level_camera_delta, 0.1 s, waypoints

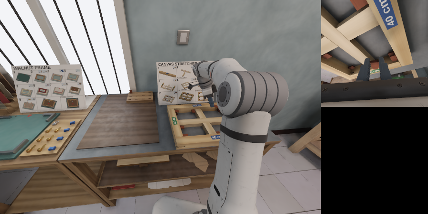R 311 372 530, 44 88 -17, 33 2 94, 19. Base. Camera 461, 0 60 80, 100 0 0

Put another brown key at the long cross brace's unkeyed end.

R536513495498494492499 B499500500
